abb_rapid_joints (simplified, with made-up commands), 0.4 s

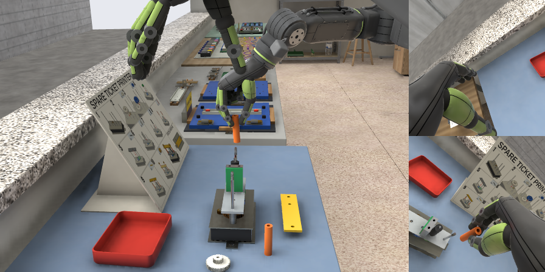R joints 115 75 -109 111 72 -64 43, 492 -364 207, 0 -1 -100, 100 -6 0, 6, tips 14 36 124, 24 58 126, 6 56 125, -10 41 58, -22 41 53. L joints 112 21 -74 80 -106 98 -124, 551 67 410, 0 0 -100, -100 0 0, 96, tips 15 12 123, 21 -106 124, 4 -106 125, -13 -107 122, -28 -104 102. Torso joints 417. Base. Camera 503 619 513, 6 -94 -33, -100 -5 -3
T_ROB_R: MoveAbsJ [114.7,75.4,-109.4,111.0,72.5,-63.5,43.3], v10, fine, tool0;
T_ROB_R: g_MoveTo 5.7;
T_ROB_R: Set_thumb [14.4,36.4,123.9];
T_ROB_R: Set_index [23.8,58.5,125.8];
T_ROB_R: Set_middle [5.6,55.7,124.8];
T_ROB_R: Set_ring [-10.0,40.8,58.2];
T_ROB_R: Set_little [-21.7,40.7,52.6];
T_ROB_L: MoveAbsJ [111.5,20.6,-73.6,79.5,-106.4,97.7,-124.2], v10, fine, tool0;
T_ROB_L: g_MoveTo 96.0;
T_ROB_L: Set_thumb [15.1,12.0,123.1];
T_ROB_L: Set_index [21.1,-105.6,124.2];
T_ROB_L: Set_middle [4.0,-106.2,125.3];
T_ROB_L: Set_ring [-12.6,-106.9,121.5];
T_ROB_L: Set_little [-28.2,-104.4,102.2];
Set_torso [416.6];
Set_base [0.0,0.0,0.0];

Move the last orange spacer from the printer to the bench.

T_ROB_R: MoveAbsJ [107.0,83.9,-112.0,107.0,70.3,-51.8,33.8], v300, fine, tool0;
T_ROB_R: g_MoveTo 0.0;
T_ROB_R: Set_thumb [16.3,46.4,120.9];
T_ROB_R: Set_index [22.2,50.8,123.3];
T_ROB_R: Set_middle [5.5,52.1,123.2];
T_ROB_R: Set_ring [-10.0,41.6,56.5];
T_ROB_R: Set_little [-21.7,41.6,50.8];
T_ROB_L: MoveAbsJ [111.5,20.6,-73.6,79.5,-106.4,97.7,-124.3], v10, fine, tool0;
Set_base [-0.1,0.0,0.0];
